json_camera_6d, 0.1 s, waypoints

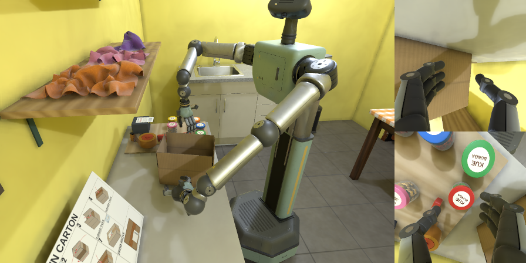R -71 -22 1361, 1 87 50, 67 36 -65, 77, tips 0 -48 145, 23 46 147, 0 47 147, -23 46 147. L -98 243 1001, -38 -5 92, -91 22 -36, 59, tips 0 39 145, 23 -38 147, 0 -38 147, -23 -38 147. Base. Camera 786, -1 -87 -50
{"right": {"position": [-0.071, -0.022, 1.361], "rotation": [0.746, -0.337, 0.574, 0.665, 0.363, -0.652], "gripper": 0.077, "thumb": [0.000, -0.048, 0.145], "index": [0.023, 0.046, 0.147], "middle": [0.000, 0.047, 0.147], "ring": [-0.023, 0.046, 0.147]}, "left": {"position": [-0.098, 0.243, 1.001], "rotation": [0.182, 0.975, 0.125, -0.907, 0.216, -0.361], "gripper": 0.059, "thumb": [0.000, 0.039, 0.145], "index": [0.023, -0.038, 0.147], "middle": [0.000, -0.038, 0.147], "ring": [-0.023, -0.038, 0.147]}, "base": [0.000, 0.000, 0.000]}

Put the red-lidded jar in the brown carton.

{"right": {"position": [-0.068, -0.002, 1.370], "rotation": [0.757, -0.330, 0.564, 0.654, 0.372, -0.659], "gripper": 0.078, "thumb": [0.000, -0.048, 0.145], "index": [0.023, 0.047, 0.147], "middle": [0.000, 0.046, 0.147], "ring": [-0.023, 0.047, 0.147]}, "left": {"position": [-0.099, 0.243, 1.000], "rotation": [0.190, 0.974, 0.126, -0.904, 0.224, -0.364], "gripper": 0.060, "thumb": [0.000, 0.040, 0.145], "index": [0.023, -0.038, 0.147], "middle": [0.000, -0.038, 0.147], "ring": [-0.023, -0.038, 0.147]}, "base": [0.000, 0.001, 0.000]}
